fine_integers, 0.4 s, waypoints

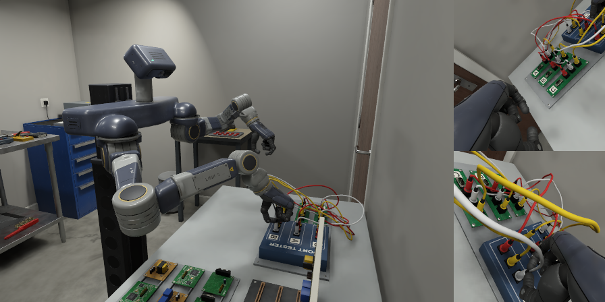R 552 -108 65, -1 0 -100, 86 50 0, 0, tips 17 35 106, 19 53 107, 7 44 64, -10 42 57, -22 42 52. L 422 239 177, 0 -1 -100, -98 21 0, 12, tips 18 -28 107, 17 -66 108, 6 -44 74, -10 -40 67, -21 -39 60. Base. Camera 684 -917 508, -33 91 -26, 94 34 0
55214,-10775,6501,-15630,-27164,-19,0,1717,3534,10568,1895,5343,10732,673,4365,6367,-962,4174,5691,-2153,4158,5158,42244,23890,17742,19693,-24359,129,1209,1751,-2762,10695,1735,-6592,10818,631,-4350,7440,-969,-4044,6666,-2145,-3910,5990,0,0,0

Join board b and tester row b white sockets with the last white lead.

55059,-10788,7499,-15636,-27200,-13,17,1753,4146,10362,1985,4722,10520,672,4463,6269,-1025,4320,5546,-2135,4169,5125,42049,23833,17872,19706,-24376,135,1208,1744,-2714,10687,1735,-6566,10816,629,-4361,7461,-972,-4034,6707,-2129,-3911,5996,-4,2,-7
